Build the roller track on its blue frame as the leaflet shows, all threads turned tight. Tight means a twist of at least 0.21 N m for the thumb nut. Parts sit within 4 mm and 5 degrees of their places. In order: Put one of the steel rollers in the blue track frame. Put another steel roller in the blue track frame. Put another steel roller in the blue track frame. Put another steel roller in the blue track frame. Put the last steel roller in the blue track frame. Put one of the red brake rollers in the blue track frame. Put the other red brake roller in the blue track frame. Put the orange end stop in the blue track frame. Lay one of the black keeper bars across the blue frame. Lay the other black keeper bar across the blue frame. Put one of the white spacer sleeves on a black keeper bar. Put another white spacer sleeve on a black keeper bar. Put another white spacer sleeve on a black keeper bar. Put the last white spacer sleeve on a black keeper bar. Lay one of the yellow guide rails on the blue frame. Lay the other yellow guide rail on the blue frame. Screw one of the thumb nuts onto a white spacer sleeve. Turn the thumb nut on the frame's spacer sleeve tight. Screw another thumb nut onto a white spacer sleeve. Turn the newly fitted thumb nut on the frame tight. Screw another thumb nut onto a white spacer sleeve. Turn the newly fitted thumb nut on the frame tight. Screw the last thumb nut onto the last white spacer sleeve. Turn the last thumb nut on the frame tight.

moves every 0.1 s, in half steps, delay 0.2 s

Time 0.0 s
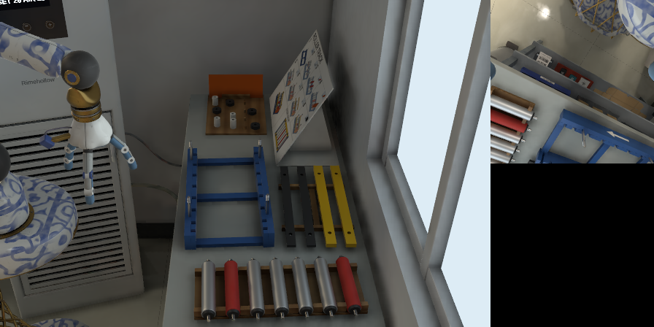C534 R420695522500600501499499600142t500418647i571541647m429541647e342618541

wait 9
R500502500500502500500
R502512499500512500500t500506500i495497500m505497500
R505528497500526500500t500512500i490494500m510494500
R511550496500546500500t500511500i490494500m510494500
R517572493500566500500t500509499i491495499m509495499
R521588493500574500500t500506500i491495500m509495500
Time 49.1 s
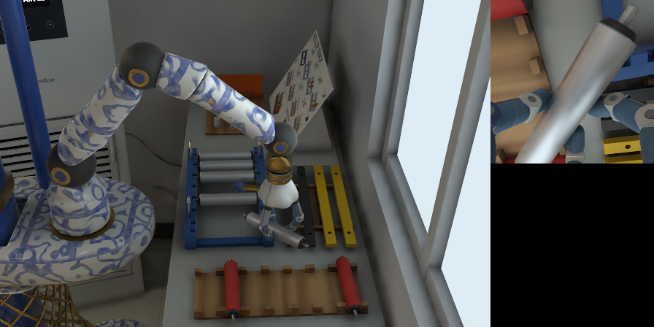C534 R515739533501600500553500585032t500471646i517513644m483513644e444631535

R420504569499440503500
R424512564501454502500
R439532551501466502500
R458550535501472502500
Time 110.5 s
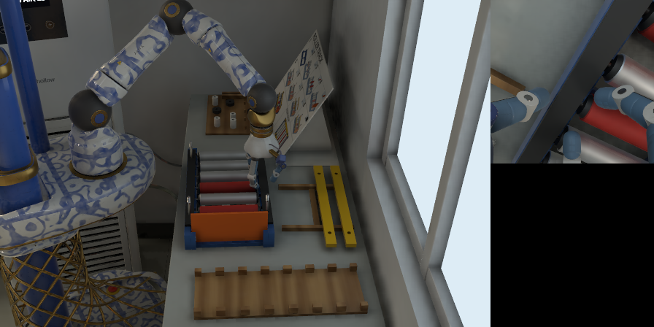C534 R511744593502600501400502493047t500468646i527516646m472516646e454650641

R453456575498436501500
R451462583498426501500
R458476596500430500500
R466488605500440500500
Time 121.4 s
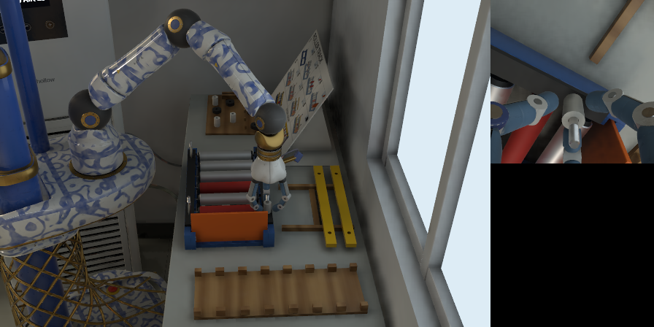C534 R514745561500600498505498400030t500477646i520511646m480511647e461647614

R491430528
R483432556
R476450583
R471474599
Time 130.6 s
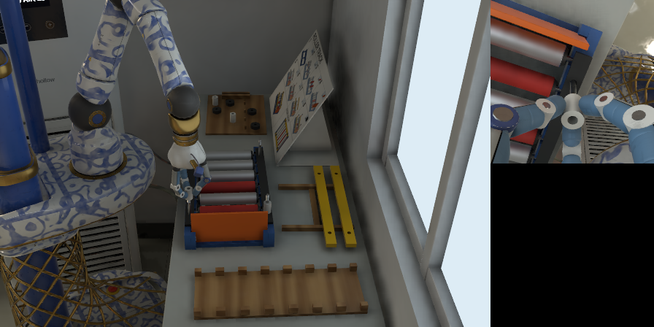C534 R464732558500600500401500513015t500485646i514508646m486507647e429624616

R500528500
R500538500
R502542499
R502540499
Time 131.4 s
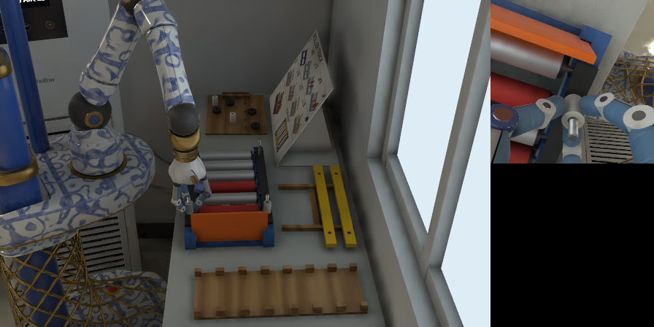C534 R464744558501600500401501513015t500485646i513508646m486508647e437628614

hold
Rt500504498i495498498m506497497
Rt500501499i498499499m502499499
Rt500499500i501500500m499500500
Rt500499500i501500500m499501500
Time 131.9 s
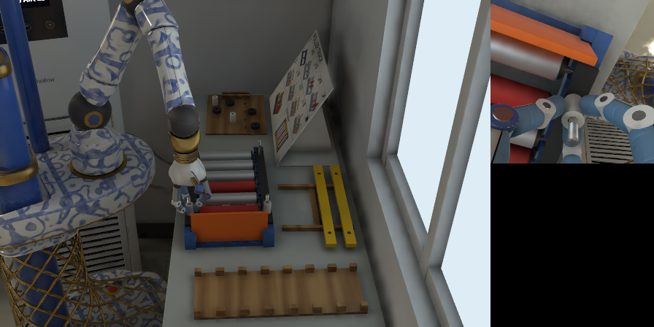C534 R464744558501600500401501513016t500484646i514508647m486508647e438628614

Rt500498500i502501500m498501500
Rt500497500i502501500m498501500
Rt500494500i505503500m495503500
hold
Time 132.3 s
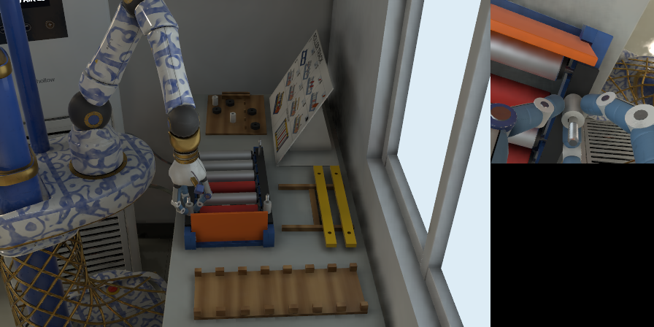C534 R464744558501600500401501513021t500481646i516509647m484509647e438628614

hold
hold
R500498500t500499500
R500484500
R501464502
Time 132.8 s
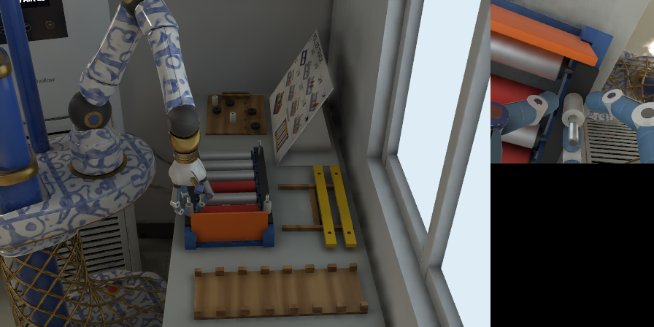C534 R464744558501600500401501513030t500477646i520512647m480511647e437628614

R502438515500496500500
R505424534498490501500
R512432565498480501500
R517450590501474502500
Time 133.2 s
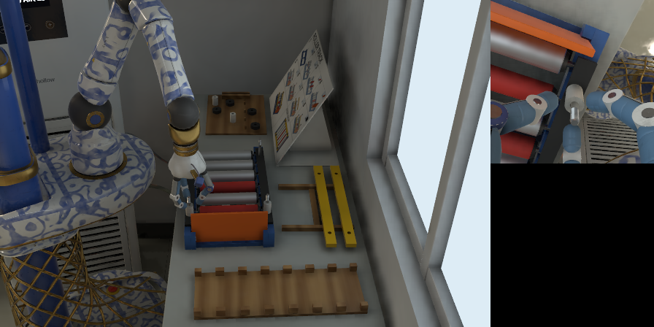C534 R465733561502600500400502510031t500477646i520512647m480512647e427624617

R518470605501468502500
R519484609501466502500
R520496611501468502500
R520502611501470502500
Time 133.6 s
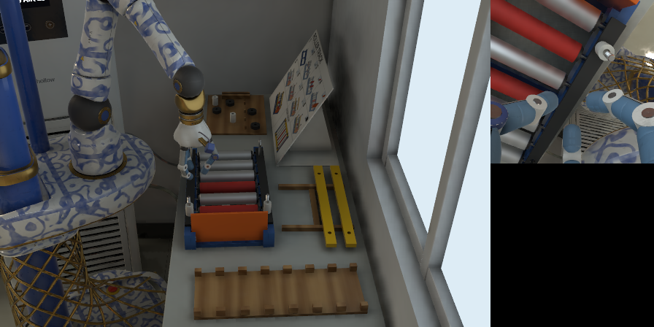C534 R469725581501600500401501488031t500477646i520512647m480512647e413621624

R520508611500470500500e480506534
R520512611502470499500e483506523
R520516608503468501500e491506521
R521516610503466501500e500508523
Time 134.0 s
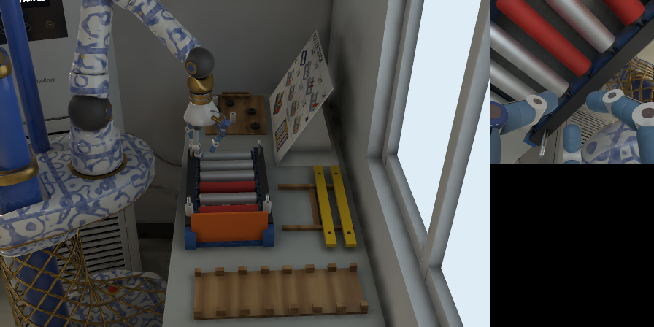C534 R473726601501600499405500470031t500477646i520512647m480512647e409623632

R521518610503466501500e503510526
R520520611502466499500
R521522610502468499500
R521520610503468501500
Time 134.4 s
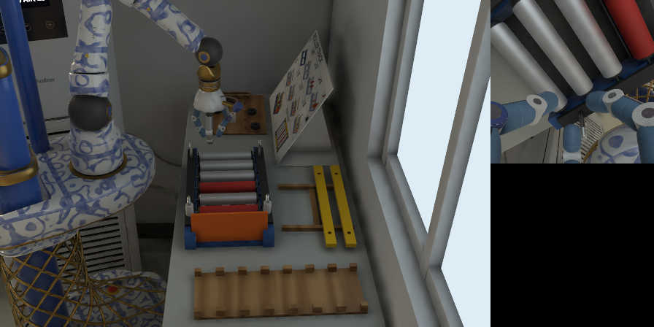C534 R477730624500600499415500448031t500477646i520512647m480512647e409625639

R521522610503468501500
R520522611503468501500
R520522611502468499500
R521522610504468500500
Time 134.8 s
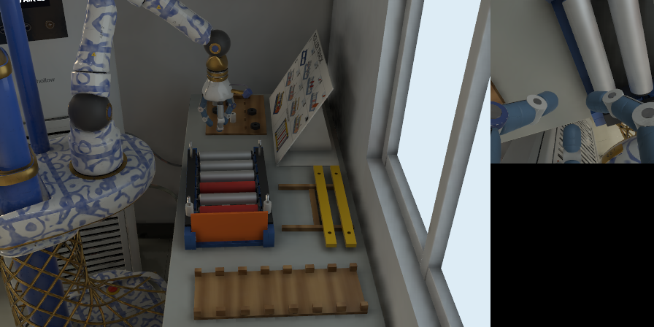C534 R481734647500600499429499430031t500477646i520512647m480512647e412631649

R521522610504468500500
R521522610503470501500
R521522610502468499500
R521522605502468499500
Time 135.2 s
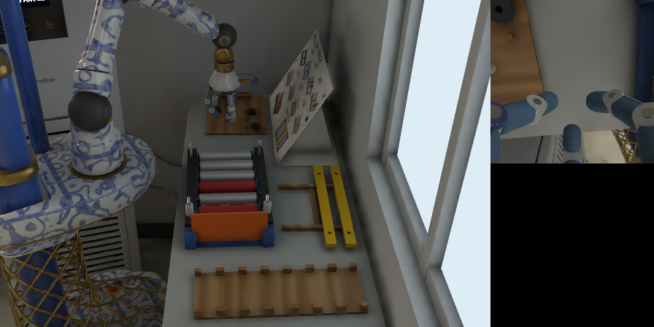C534 R486739672500600499449499414031t500477646i520512647m480512647e415639659

R519524593503472501500
R517526578503478501500
R510528550503486501500
R506526522
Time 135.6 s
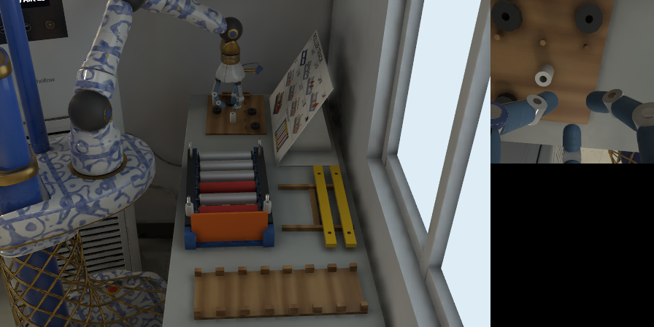C534 R490743690499600499466499406031t500477646i520512647m480512647e420648667

R501516506
hold
hold
R502500499
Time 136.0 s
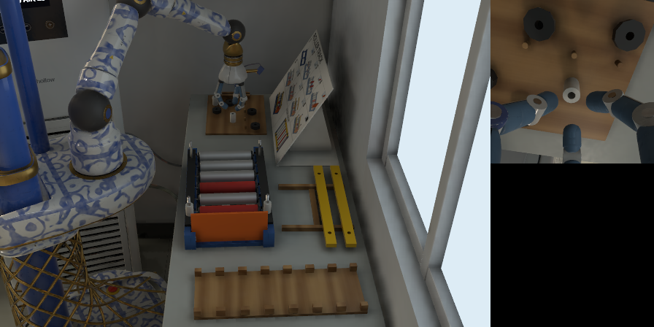C534 R491747695499600500470499405031t500477646i520512647m480512647e422651669

R502502499
R502512499
R500524500502500499500
R501534502
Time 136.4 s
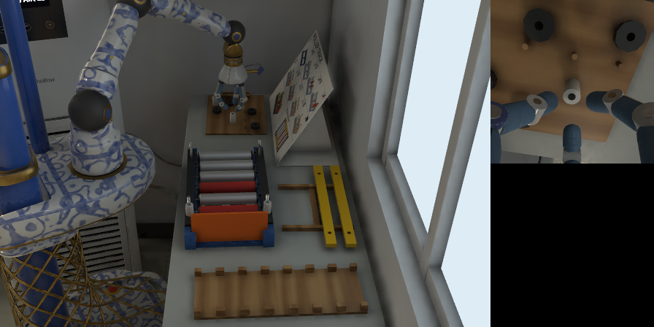C534 R491748695499600500470500405031t500477646i520512647m480512647e422651669

R501538502
R500534500
R500524500
R500512500
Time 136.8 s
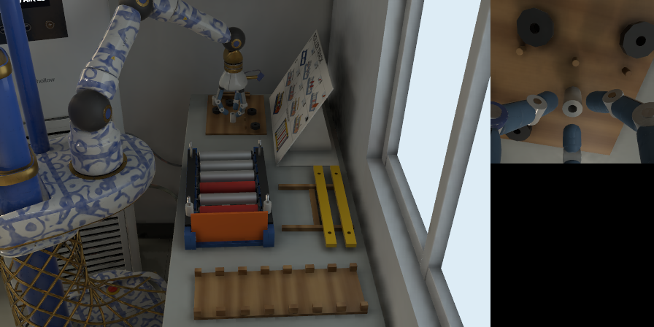C534 R491755695500600500470500405031t500477646i520512647m480512647e424654671

hold
hold
hold
Rt500505501i496497500m505497500
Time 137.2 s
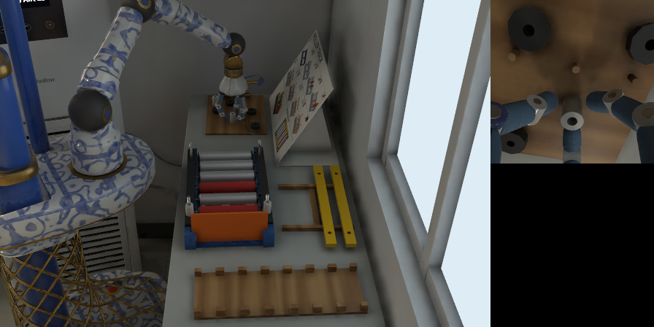C534 R491757695500600501470500405031t500477646i520512647m480512647e424655671

Rt500509501
Rt500505500i495497500m505497500
Rt500505500i495497500m505497500
Rt500503499i498499499m503498499
Rt500506498i494497497m507496497
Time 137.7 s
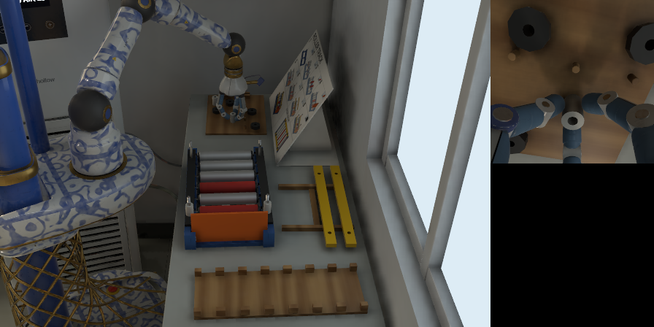C534 R491757695500600501470500405018t500484647i515509647m485508647e424655671

R500492500t500506497i494497496m507496496
R500476500t500507497i493496497m508496496
R505460481
R515450450
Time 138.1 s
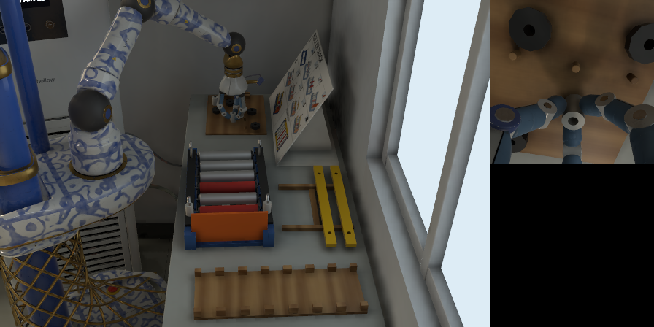C534 R491754695500600501470501405015t500486646i514508646m486508647e424654670

R524448422
R527448411
R528450408e507466464
R528452408
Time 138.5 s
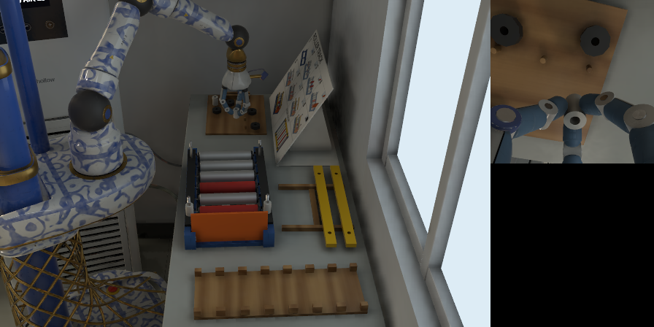C534 R495745681500600501470501405014t500487646i515508647m486508647e424646663

R529456405497500499500
R530458403t500504498i492498496
R528462403
R529464401
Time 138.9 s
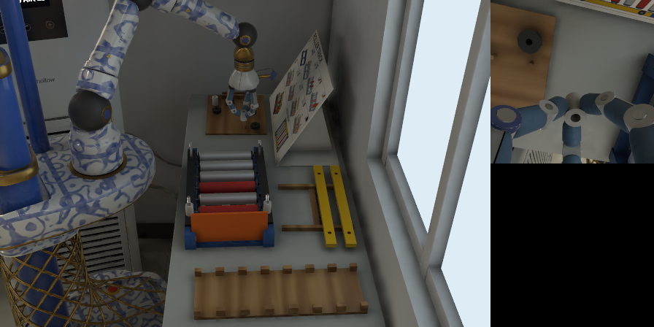C534 R501735662500600501470501405014t500487646i515508647m486507647e427639655

R529466401
R530468403m508498497
R527472406
R527476413
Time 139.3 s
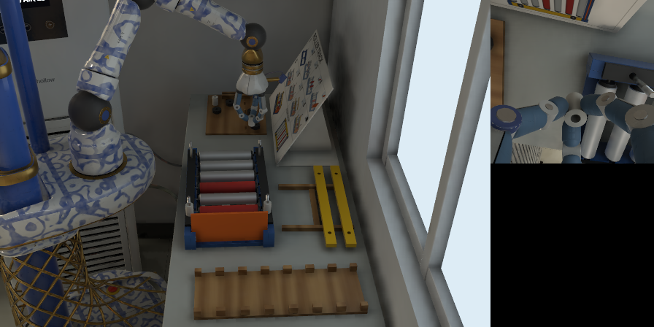C534 R507728641500600500470500405014t500487646i515509646m486507647e431636646

R520486431
R514496455t500503499m509498496
R506502478497500499500
hold
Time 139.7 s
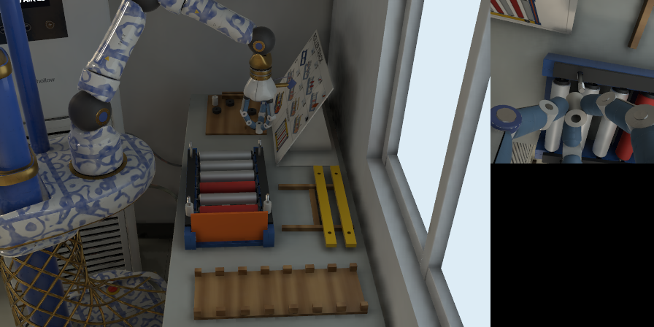C534 R511725626500600500470500405014t500487646i515509646m486508647e435635641

hold
R500500500
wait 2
Re501488474
R500498500m508499497e502480455
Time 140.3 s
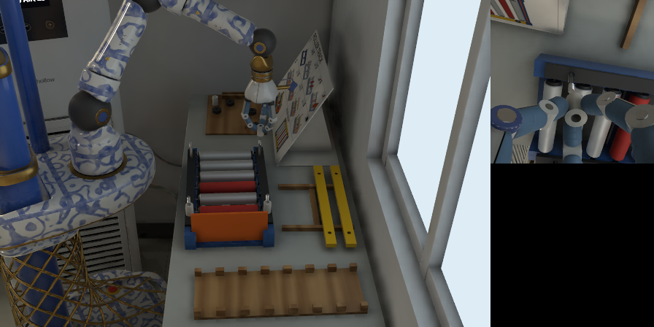C534 R511725625500600499470499405014t500487646i515509646m487508646e436635641

Re502480451
Re502484455
Re503486457
R502498499i491497496
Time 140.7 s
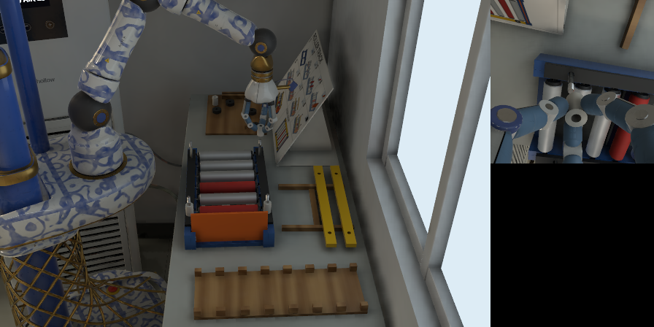C534 R511725625500600499470499405015t500487646i515509646m487508647e436632632

hold
hold
hold
hold
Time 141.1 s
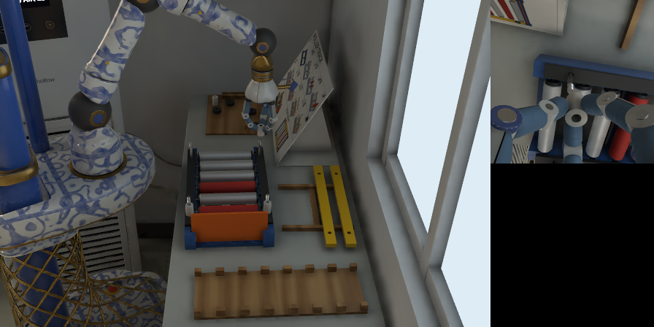C534 R511725625500600499470499405014t500487646i515509646m487508647e436631628

R498510504
R496520505
R496522505
R498518504
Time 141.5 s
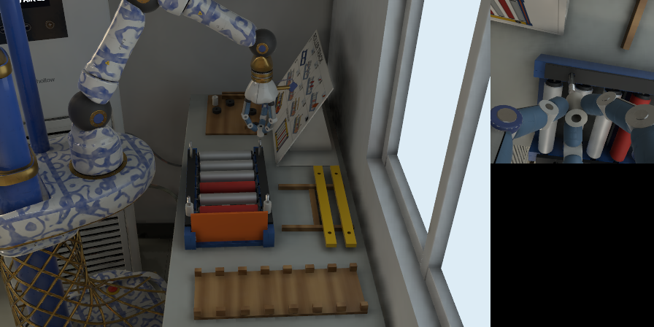C534 R511727626500600499470499405014t500487646i515509646m487508647e437631629

R498516504e505502497
R498514501
R500512500t501502499i490498496m508498496
R500514500
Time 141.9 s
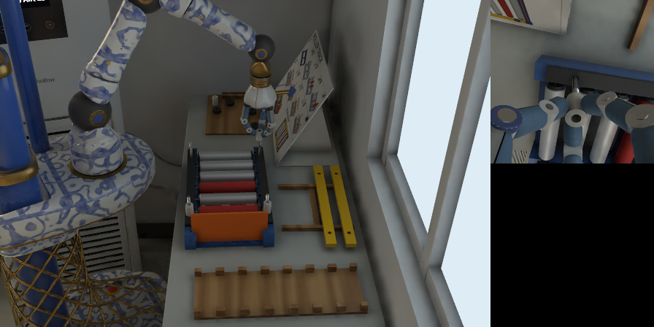C534 R510731626500600499470499405014t500487646i515509646m487508647e438631629

R502514499
hold
hold
hold
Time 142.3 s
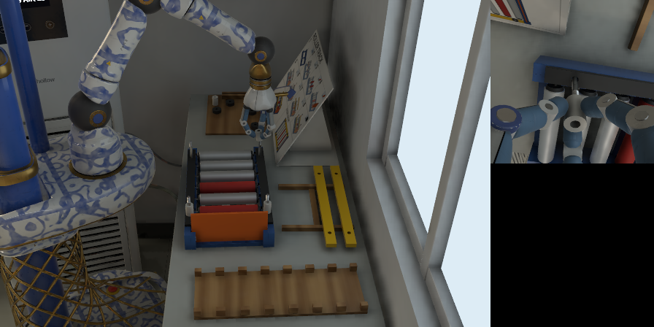C534 R510732626500600499470499405015t500487646i513510646m486509646e438632629

R503498501499500505500
R504490500498500508500i493496497
R506480499498500513500
R506470499498500517500
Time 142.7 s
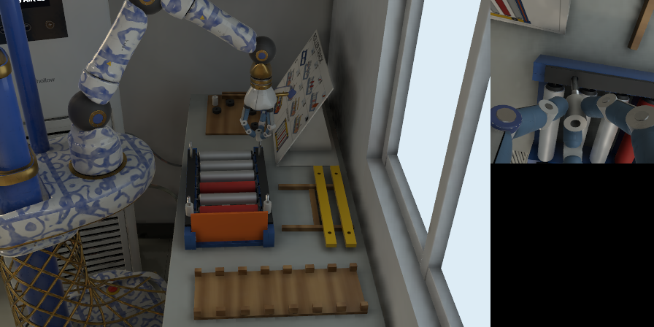C534 R511731626496600498470497405015t500487646i514510646m486509646e439633630

R504474500499500514500
R503484501499500510500
R500492500
hold
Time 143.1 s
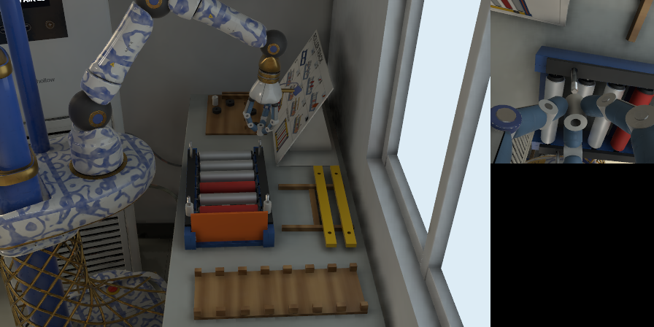C534 R511726626488599497470494405015t500487646i514509646m486509646e443635630

hold
hold
R500508500501500497500
R500518500499500494500
R500520500
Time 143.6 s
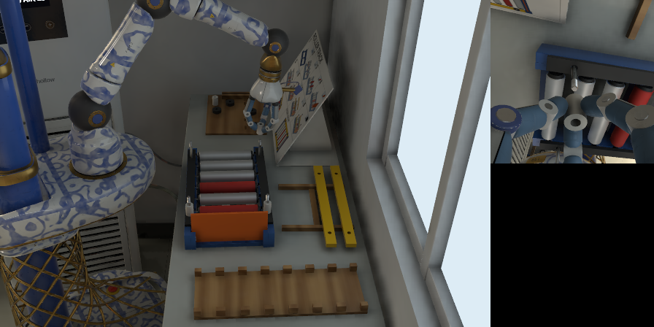C534 R511727626488599497470494405015t500487646i514509646m486509646e443635630

R500516500498500497500
R500514500
R500514500
R500514500
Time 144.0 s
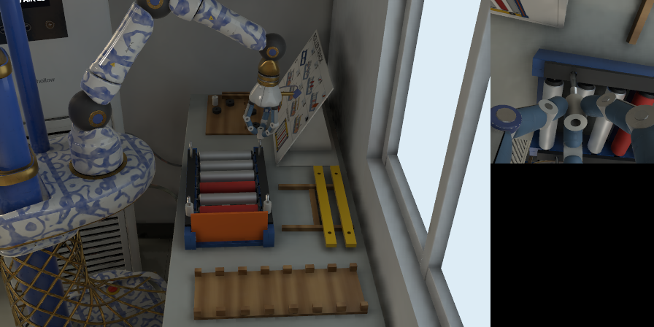C534 R511730626490599496470493405015t500487646i514509646m486509646e443635631

R500512500
hold
hold
R500500500
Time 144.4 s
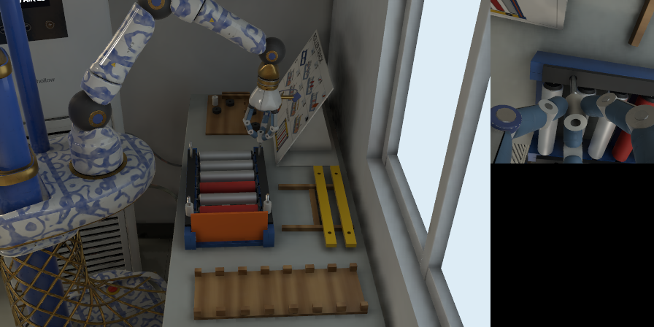C534 R511733626490599496470493405015t500487646i514509646m486509646e444636631

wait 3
R498506501
R498514501502498499500
R498528501
R499538498
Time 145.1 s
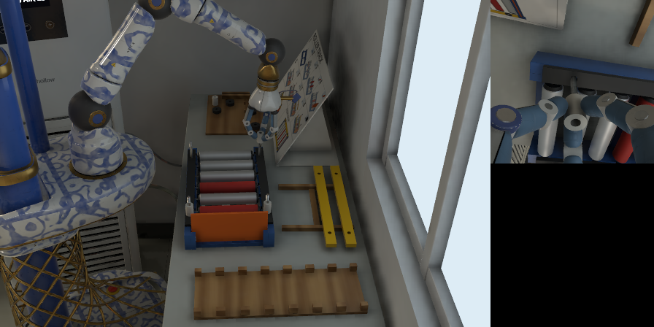C534 R511734626491599496471494405015t500487646i514509646m486509646e444636631

R500544500
R500542500
R500532500
R500520500
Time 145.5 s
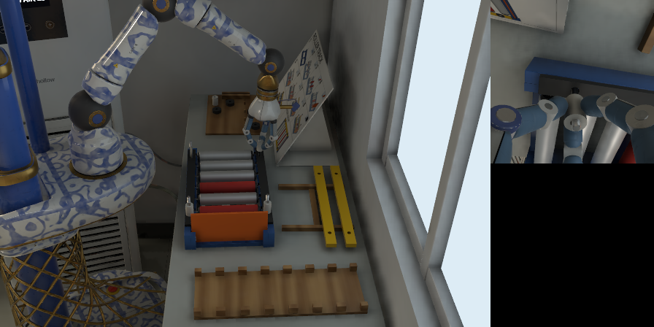C534 R511743626491600497471494405015t500487646i514509646m486509646e447639633

hold
R500502500t501504499m507498498
hold
hold
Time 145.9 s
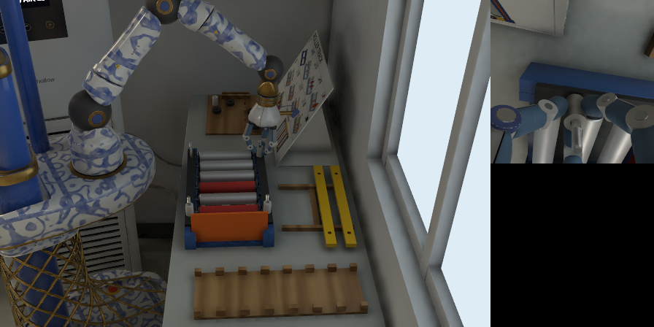C534 R511745626491600497471494404015t500487646i514509646m486509646e448640633

Rt500503499i494497498m506498498
Rt500501499i498499499m502499499
Rt500499500i501500500m499500500
Rt500498500i501501500m499501500
Rt500498500i501501500m498501500
Rt500497500i502501500m498502500
Rt500493500i505503500m495503500
Rt500493500i505502500m496502500
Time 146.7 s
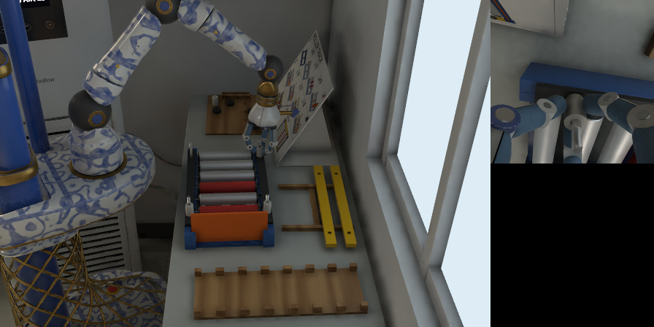C534 R511745626491600497471494404019t500485647i516510646m484510647e448640633

Ri503501500
hold
R500498500t500499500
R500484500
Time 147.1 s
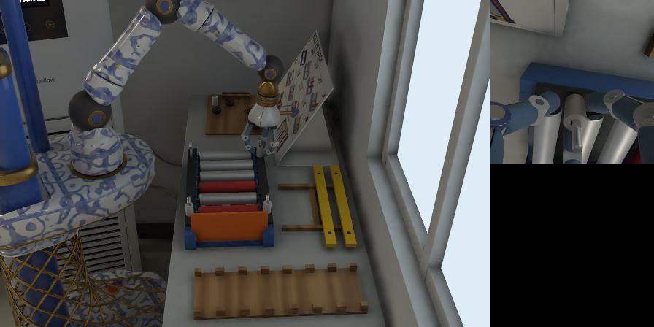C534 R511745626491600497471494404030t500477647i520512646m480512647e448640633

R498464501
R495438515500498500500
R487424533502494499500
R476436562502490499500
